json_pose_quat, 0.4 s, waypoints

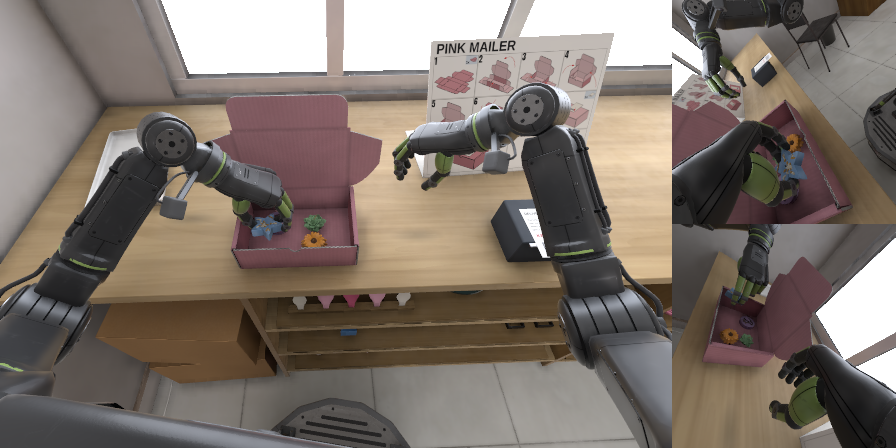R 542 -76 946, 5 13 -99, 35 93 14, 34, tips 15 23 124, 21 72 125, 4 71 125, -12 71 122, -28 74 109. L 432 187 901, 5 1 -100, -21 98 0, 33, tips 16 -21 124, 24 -78 126, 6 -62 125, -11 -44 56, -22 -42 51. Base. Head 8 53. Camera 97 11 1373, 59 8 -80, 14 -99 0
{"right": {"position": [0.542, -0.076, 0.946], "rotation": [0.014, 0.181, 0.981, 0.069], "gripper": 0.034, "thumb": [0.015, 0.023, 0.124], "index": [0.021, 0.072, 0.125], "middle": [0.004, 0.071, 0.125], "ring": [-0.012, 0.071, 0.122], "little": [-0.028, 0.074, 0.109]}, "left": {"position": [0.432, 0.187, 0.901], "rotation": [0.025, -0.107, 0.994, 0.002], "gripper": 0.033, "thumb": [0.016, -0.021, 0.124], "index": [0.024, -0.078, 0.126], "middle": [0.006, -0.062, 0.125], "ring": [-0.011, -0.044, 0.056], "little": [-0.022, -0.042, 0.051]}, "base": [0.000, 0.000, 0.000], "head": [0.141, 0.924]}

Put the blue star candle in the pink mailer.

{"right": {"position": [0.542, -0.075, 0.946], "index": [0.021, 0.071, 0.125]}, "left": {"position": [0.434, 0.187, 0.849], "rotation": [0.064, -0.106, 0.992, 0.008], "gripper": 0.018, "thumb": [0.015, -0.031, 0.122], "index": [0.023, -0.075, 0.125], "middle": [0.006, -0.056, 0.122], "little": [-0.021, -0.041, 0.051]}, "head": [0.143, 0.922]}
